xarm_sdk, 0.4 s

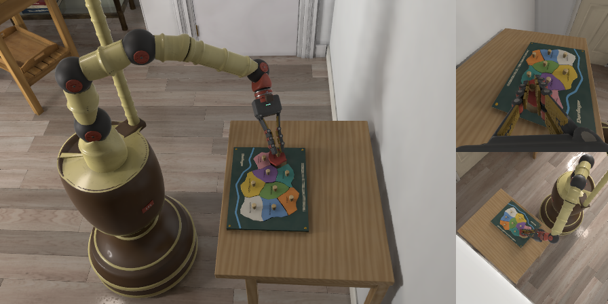R 580 357 80, 66 -46 -59, -57 -82 1, 13. Camera 1145 -432 1239, -46 45 -77, 76 65 -8
arm.set_servo_cartesian([579.6, 356.6, 79.8, 178.8, -53.5, -33.8])
arm.set_gripper_position(83)

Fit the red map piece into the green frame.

arm.set_servo_cartesian([577.9, 364.3, 64.8, 179.4, -53.6, -36.3])
arm.set_gripper_position(0)
